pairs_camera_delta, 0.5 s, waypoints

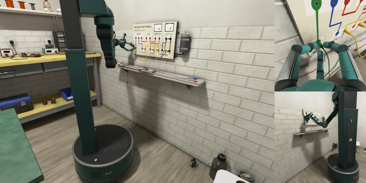R -48 -480 1519, 91 25 34, 4 75 -66, 21, tips 0 -18 152, 16 9 152, -17 10 153. Base. Camera 1133, 1 -93 -37

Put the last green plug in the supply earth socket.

position x=-55 y=+17 z=-8 rotation rx=-11.8 ry=-3.8 rz=-2.0 grip=+7 thumb thumb_x=+0 thumb_y=-5 thumb_z=+0 index index_x=+3 index_y=+2 index_z=+0 middle middle_x=-1 middle_y=+0 middle_z=+0 | base forward=+0 left=+0 turn_left=+0.0
